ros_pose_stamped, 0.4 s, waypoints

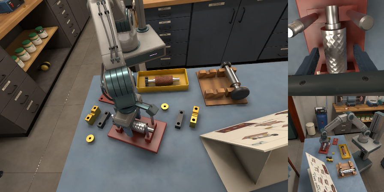R 656 -124 47, 0 -1 -100, 76 -64 1, 64. Camera 947 -120 548, -62 11 -77, 32 94 -12
pose: {position: {x: 0.6560, y: -0.1243, z: 0.0474}, orientation: {x: 0.907, y: 0.421, z: 0.000, w: 0.006}}
gripper: {position: 0.0639}

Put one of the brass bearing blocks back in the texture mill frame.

pose: {position: {x: 0.6400, y: -0.1400, z: 0.0624}, orientation: {x: 0.908, y: 0.418, z: -0.005, w: 0.006}}
gripper: {position: 0.0899}
